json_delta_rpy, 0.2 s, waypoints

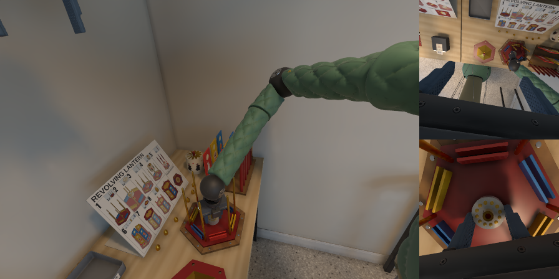R 611 -322 36, 14 -14 -98, -74 -67 0, 49. L 737 -65 746, 0 0 -100, 0 -100 0, 110. Base. Camera 350 162 710, 39 -79 -48, -92 -39 -9

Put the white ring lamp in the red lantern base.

{"right": {"position": {"x": -0.3, "y": -0.4, "z": -0.6}, "rotation": {"roll": -0.1, "pitch": 0.0, "yaw": 0.0}, "grip": 0.67}, "left": {"position": {"x": 0.0, "y": -0.3, "z": 0.0}, "rotation": {"roll": 0.1, "pitch": 0.0, "yaw": 0.0}}, "base": {"forward": -0.1, "left": 0.0, "turn_left": 0.0}}
